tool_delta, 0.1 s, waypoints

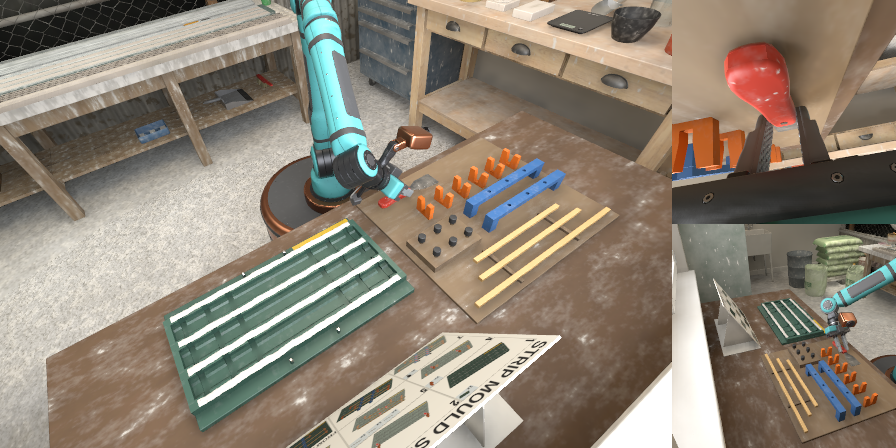R 132 667 720, 60 71 38, -54 0 84, 25. Base. Camera 695, -7 74 67, 100 9 0

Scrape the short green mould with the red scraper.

R472500472500500500475 B500500500
